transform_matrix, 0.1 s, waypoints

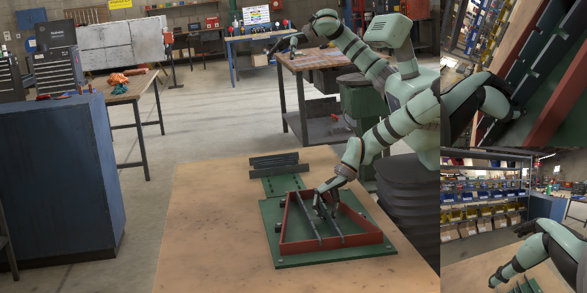R 503 -42 431, 54 51 -67, 75 -66 10, 81, tips 13 -10 103, 18 89 104, 3 90 105. L 438 456 26, 6 26 -96, -99 -11 -9, 17, tips 13 -24 105, 17 -54 106, 3 -54 105. Base. Camera 587 1932 646, 8 -96 -25, -99 -5 -13
right matrix: 0.387 0.747 0.541 0.503 0.557 -0.657 0.508 -0.042 0.735 0.105 -0.670 0.431; gripper: 0.081; thumb: 0.013 -0.010 0.103; index: 0.018 0.089 0.104; middle: 0.003 0.090 0.105
left matrix: 0.125 -0.990 0.058 0.438 -0.960 -0.105 0.261 0.456 -0.253 -0.089 -0.964 0.026; gripper: 0.017; thumb: 0.013 -0.024 0.105; index: 0.017 -0.054 0.106; middle: 0.003 -0.054 0.105
base: 0.000 0.000 0.000

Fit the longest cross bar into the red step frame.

right matrix: 0.386 0.747 0.541 0.503 0.556 -0.657 0.509 -0.043 0.736 0.105 -0.669 0.431
left matrix: 0.116 -0.991 0.062 0.438 -0.960 -0.096 0.262 0.446 -0.253 -0.090 -0.963 0.076; gripper: 0.018; middle: 0.003 -0.054 0.106
base: 0.000 0.001 0.001
